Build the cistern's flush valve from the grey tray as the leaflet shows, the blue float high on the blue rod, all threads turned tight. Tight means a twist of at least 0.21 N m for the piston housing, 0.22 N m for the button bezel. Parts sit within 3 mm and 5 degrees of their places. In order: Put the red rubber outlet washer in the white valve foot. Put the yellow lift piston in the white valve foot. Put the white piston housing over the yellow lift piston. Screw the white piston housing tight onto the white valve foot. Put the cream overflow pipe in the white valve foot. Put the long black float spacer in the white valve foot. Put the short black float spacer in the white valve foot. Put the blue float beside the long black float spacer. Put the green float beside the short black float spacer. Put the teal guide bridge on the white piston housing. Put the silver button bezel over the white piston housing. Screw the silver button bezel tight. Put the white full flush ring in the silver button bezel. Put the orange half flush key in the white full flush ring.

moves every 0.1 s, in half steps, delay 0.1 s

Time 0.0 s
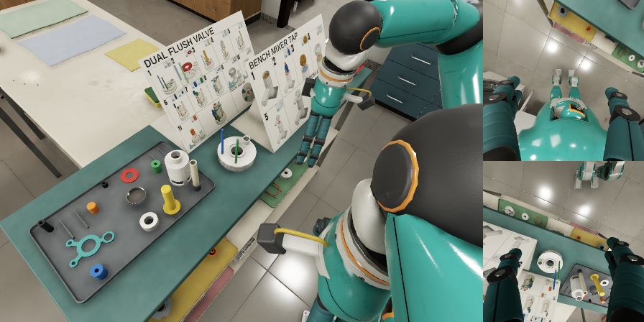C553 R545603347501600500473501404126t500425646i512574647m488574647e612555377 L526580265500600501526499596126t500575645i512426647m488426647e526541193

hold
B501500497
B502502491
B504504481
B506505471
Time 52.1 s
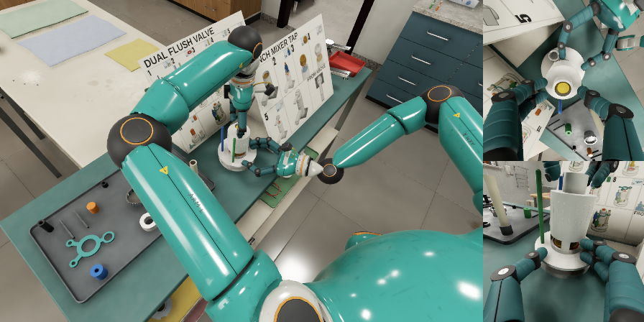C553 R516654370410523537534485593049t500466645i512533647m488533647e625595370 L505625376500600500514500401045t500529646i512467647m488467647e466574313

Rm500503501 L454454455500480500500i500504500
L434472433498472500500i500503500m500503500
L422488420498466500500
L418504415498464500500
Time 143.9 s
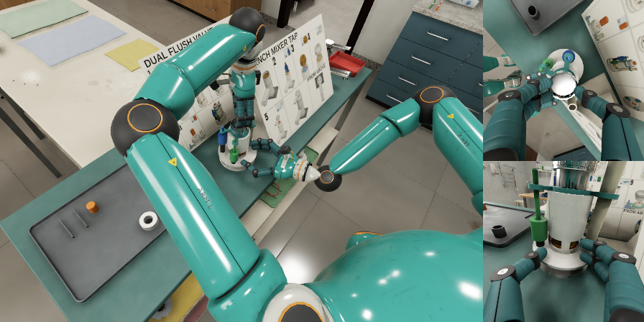C553 R517654370414522546544485589050t500466645i512533647m488533646e620596369 L505620378501600498456502590031t500525645i512476647m488476647e469569314

L498502500500396500500e499486492
L498500502500410500500
L498502500500430500500
L498508502500460500500
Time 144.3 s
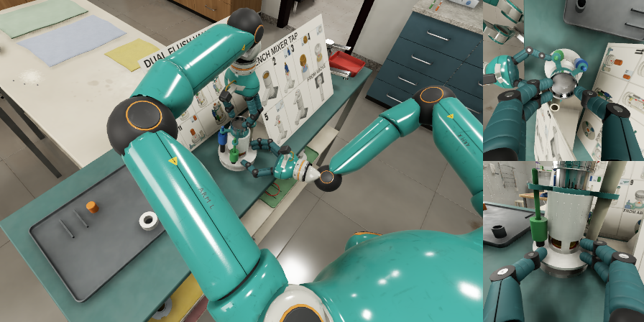C553 R517654370414522546544485589050t500466645i512533647m488533646e620596369 L505620377502600499410502544031t500525645i512476647m488476647e469567313

L498516502500490500500
L500514502500526500500
L500508502500558500500
Rt500498501 L498508502498586500500
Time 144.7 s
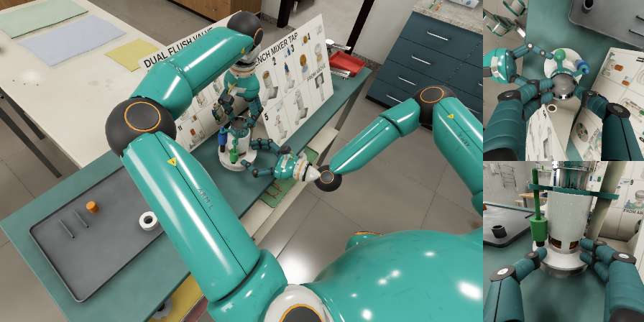C553 R517654370414522546544485589050t500466645i512533647m488533646e620596369 L505622377502600499417502556031t500525645i512476646m488477646e469568313

L498508502498606500500e502508504
L498508502500616500500m500498501
L498506502500618500500
L498506502500618502500
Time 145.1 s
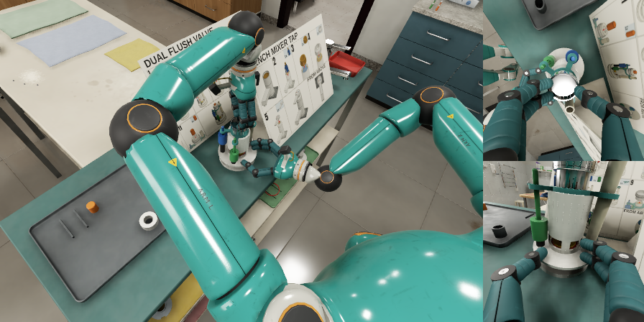C553 R517654370414522546544485589049t500466646i512533647m488533647e620596370 L505622377501600498482502598030t500525645i512476646m488478646e469570314

L498508502500616502500i500499501m500497501
L498508502500616500500
Rt500497500 L498508502498616500500
L498508502500618500500m500496501e498506502
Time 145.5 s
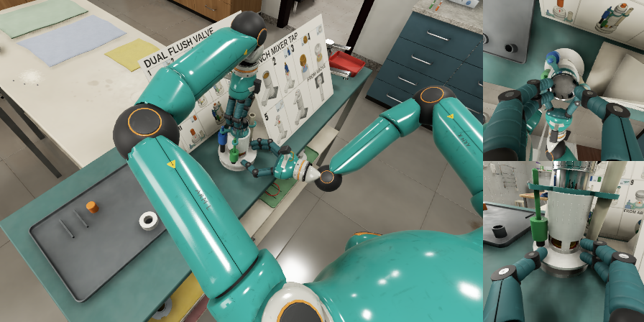C553 R517654370414522546544485589049t500466646i512533647m488533647e620596370 L505622377499600498562502579030t500525645i512477646m488477646e469573315

L498508502500618500500
L498508502500616500500m500496501
L498508500500616500500m500496501
L498508500500618500500
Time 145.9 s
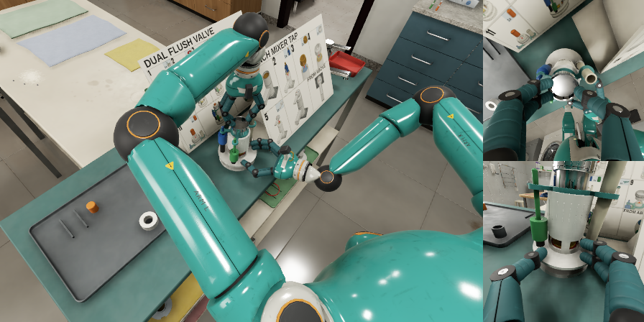C553 R517654370414522546544485589050t500466645i512533647m488533646e620596369 L505622377497600500600503506031t500525645i512476646m488477646e468575315

L498508502498614500500
L498508502498598500500
L500506502498578498500i500499501e494502495
L500498502500546498500m500501500
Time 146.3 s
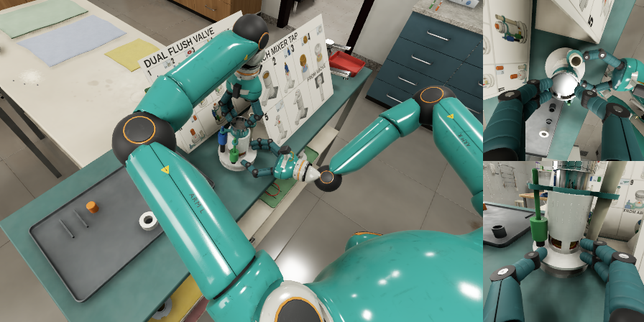C553 R516654370414522546544485589050t500466645i512533647m488533646e620596369 L505622377498600502580503440033t500525645i512476646m488473647e467576315

L500490502i500499501m500502499
Rm500498501 L500490504
Li500501499
Lm500501500
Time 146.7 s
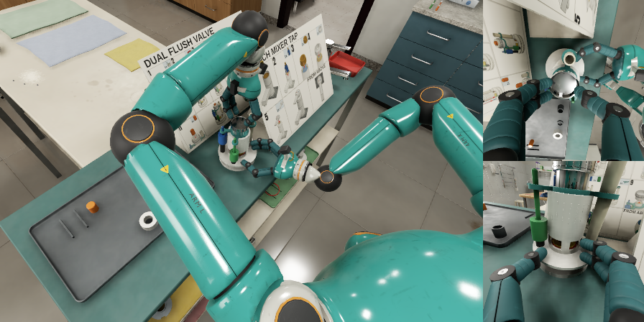C553 R517653370414522547544485588050t500466645i512533647m488533647e620596370 L505620377498600502575503434032t500525645i512476647m488475646e467575315

hold
Rm500499500 Lt500505500i500495500m500496500
Lt500512500i500488500m500488500
Lm500489500
hold
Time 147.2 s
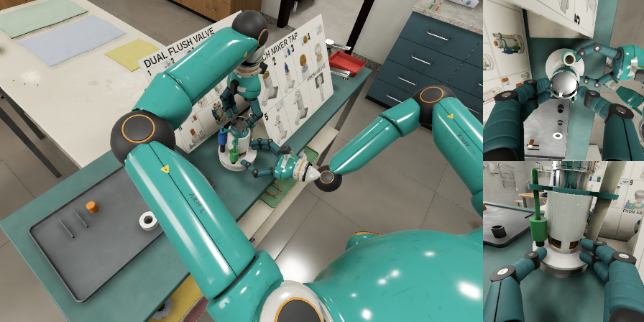C553 R517654370414522547544485588050t500466645i512533647m488533647e620596370 L505620377498600502575503434049t500534645i512467647m488467647e467575315

hold
Rt500498501
L498502500498500500500
L500510500
L500518502496500498500
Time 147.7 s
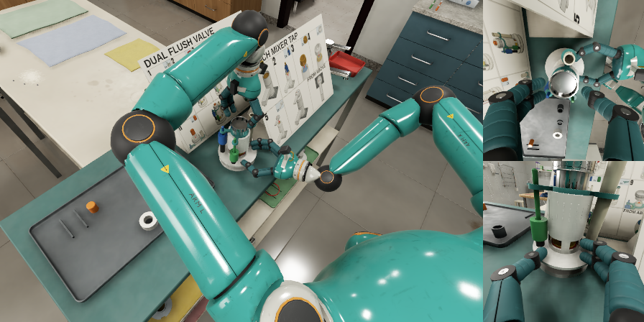C553 R517654370414522546544485589049t500466646i512533647m488533647e620596370 L505621377499600502575502434055t500537645i512464647m488465646e467575315

Rt500498500 L500524502
Rm500499499 L498524502
L498516502
hold
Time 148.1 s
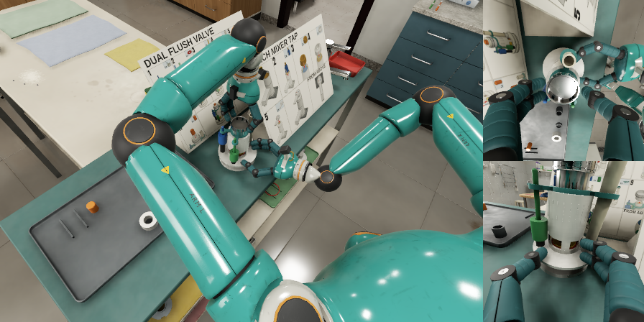C553 R516654370414522546544485589049t500466645i512533647m488534646e620596370 L505625377499600500575501434055t500537645i512464647m488465646e467578315

Rm500498500 L500502502
hold
Lt500496500i500504500m500504500
Lt500495500i500505500m500505500
Rt500497500m500497500 L500502502i500505500
Lt500496500i500505500m500505500
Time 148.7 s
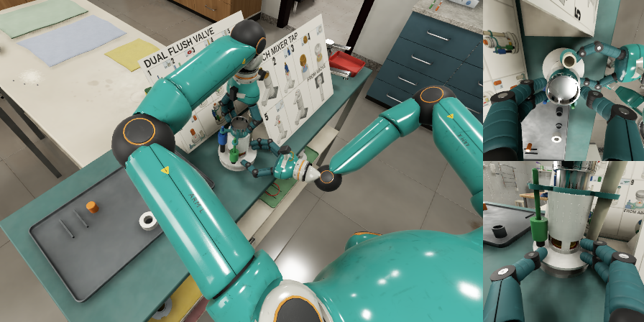C553 R516654370414522546544485589050t500466645i512533647m488533646e620596370 L506625377499600500575501434047t500533645i512468647m488468646e467578315

Lt500501500i500505500m500500501
Lt500495499i500504499m500504499
Rt500498501 Lt500483496i500511497m500512497
Rm500498501 Lt500473491i500519494m500520494
Lt500472490i500521494m500521494
Lt500472490i500522494m500523494
hold
Rm500498500
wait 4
L500500502500504500500
L500502502500516500500
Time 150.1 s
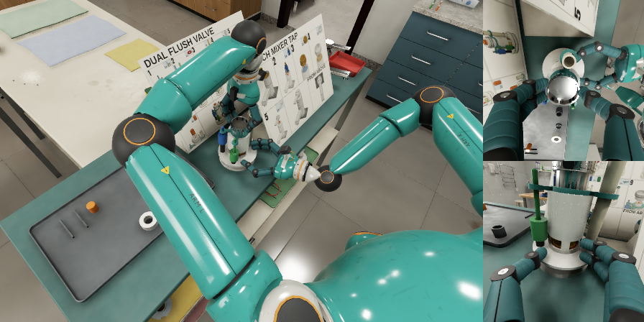C553 R517654370414522546544485589050t500466646i512533647m488533647e620596370 L506625377499600500575501434042t500530645i512470646m488470646e467578315

L500506502498532498500
L498508502498542498500
L498510502500548500500
Rm500498499 L500510502500550500500
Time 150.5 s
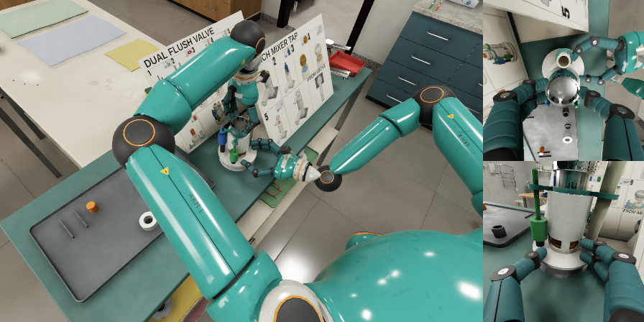C553 R517654370414522546544485589050t500466646i512533647m488533647e620596370 L506626377500600500557500418042t500530645i512470646m488470646e466579315

L500510502498548500500
L498510502498548500500
Rt500499500 L498510502498548500500
L498510500498544500500
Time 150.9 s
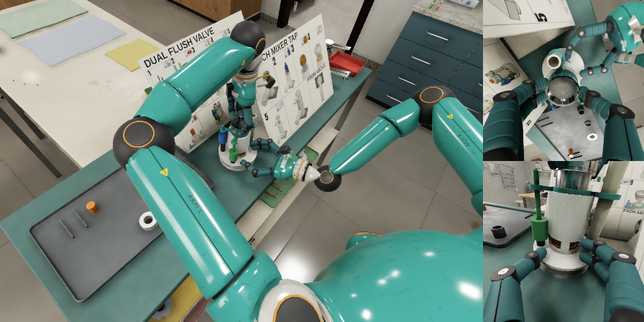C553 R516653370414522547544485588050t500465646i512533647m488532646e620596369 L506626377500600501526501404042t500530645i512470646m488470646e466580315

Rm500501501 L496510500498536502500
L496510500498522502500
Rm500502502
Rt500500499m500503502
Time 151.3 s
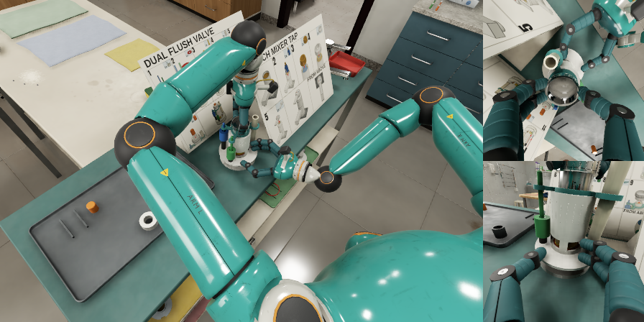C553 R516653369414522547544485588049t500465646i512533647m488530645e620596369 L506626377500600501508501400043t500530645i512470646m488470646e466580316

Rt500501499m500504502 L496510500498504500500
Lt500479494i500518496m500517496
Rm500505502 Lt500493498i500506499m500506499
Rm500506502 Lt500501500i500499500m500499500
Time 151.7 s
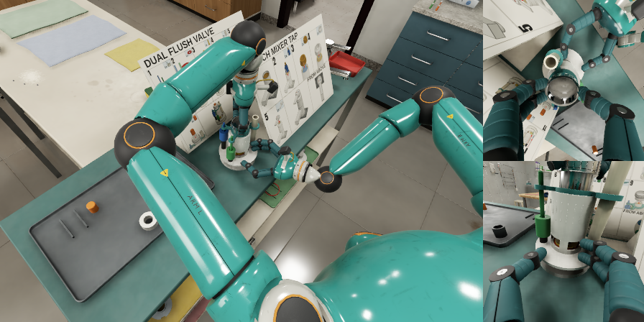C553 R517653369414522547544485588049t500466645i512533647m488530646e620596369 L506626377500600501508501400043t500530645i512469647m488470646e466580316

Lt500502500i500498500m500498500
Rm500507502 Lt500503500i500498500m500497500
Rt500500501 L498506500i500499500
L498500500t500502500i500499500
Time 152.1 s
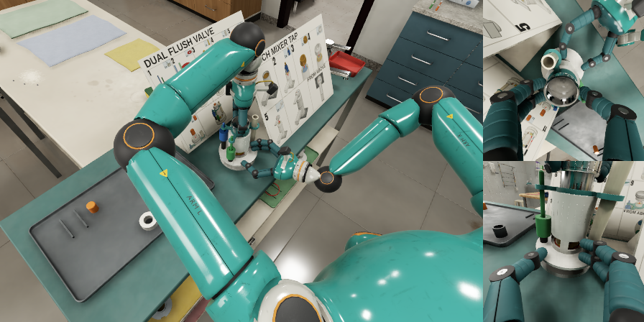C553 R516654369414522546544484589048t500467645i512533647m488531647e620596369 L505627377500600500506500400050t500533645i512466647m488466646e466581316

R502512504m500507501 L498480502
R502504504 L498460500
R502498504m500507501 L489454491
R502492502 L474462475500498500500t500501500
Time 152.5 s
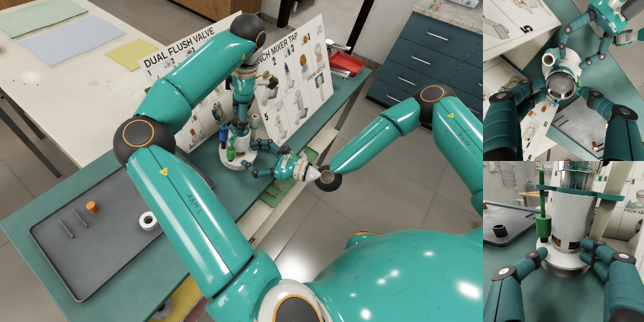C553 R517653369414524546544485589049t500467646i512533647m488534647e620595370 L504620376500600500506500400051t500534645i512465647m488465646e466578315

R504486500t500499500 L451482451500496500500e455484451
R506482497 L429500428500494500500t500501501
R513482493m500501500 L414518415498490500500
R521484488m500497499 L409530410498490500500
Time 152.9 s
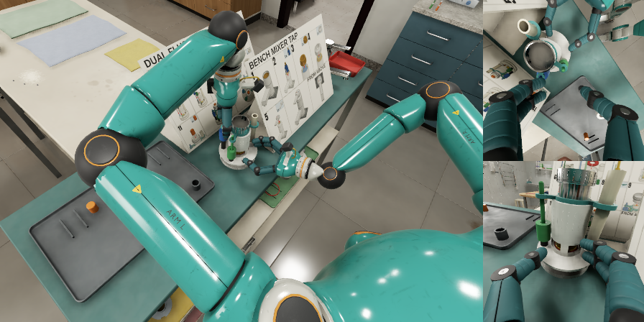C553 R518650369414524546544485589052t500466646i512533647m488538648e622592369 L491619362500600501511501401053t500535645i512465647m488465646e454576300

R527486487m500496499e518482500 L409538410498490498500
R528486485m500496499 L411542411498488498500
R528486485 L413546411498488500500
R530488485 L414550413500488500500
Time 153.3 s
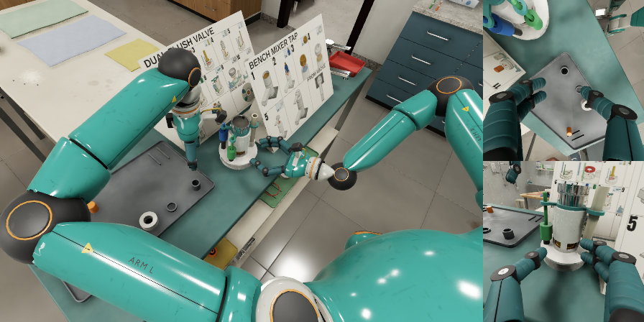C553 R524646366415524546544485589050t500466646i512533647m488534647e627588369 L472627342500600500519500402053t500535646i512465647m488465646e442579275

R532488485 L416556415500488500500
R532488485 L418560417498488500500
R527490487 L423564424498490500500
R523494488 L434566435500494500500
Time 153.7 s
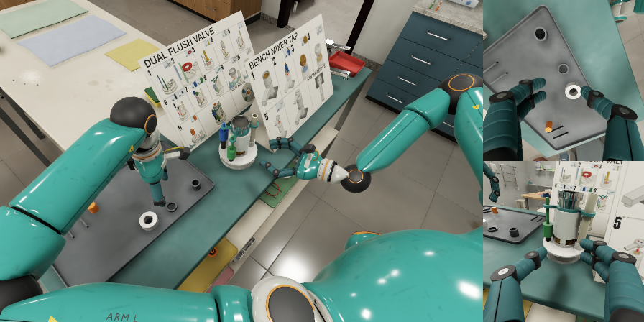C553 R531644363414524546544486589050t500466646i512533647m488534647e632587369 L454640324500600500527500404053t500535646i512465647m488465646e440577252

R517496492 L456558455500496500500
R513498495 L476544477
R506498499 L491524493
hold
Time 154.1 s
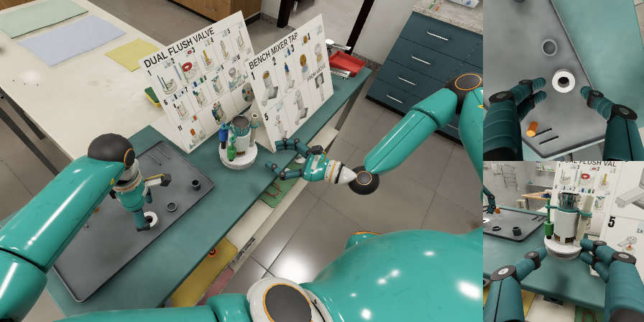C553 R534643362415524546544486589050t500466646i512533647m488534647e635586369 L448649318500600500529500404053t500535646i512465647m488465646e441577245

hold
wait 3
L502500498
hold
hold
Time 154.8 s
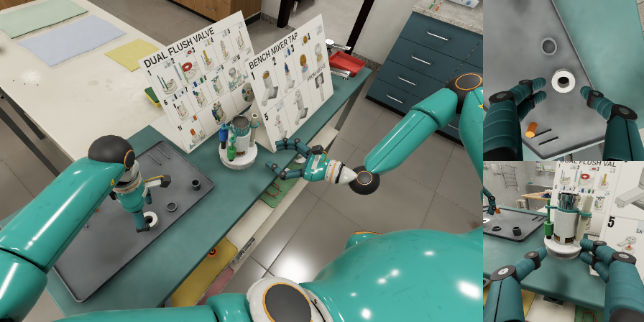C553 R534643361414524546544486589050t500466646i512533647m488534647e635586369 L448649318500600500529500404053t500535646i512465647m488465646e441576245

hold
L500522500t500498500i500502500m500501500
L500540498t500493498i500505499m500505499
L500542498t500497500i500502500m500502500
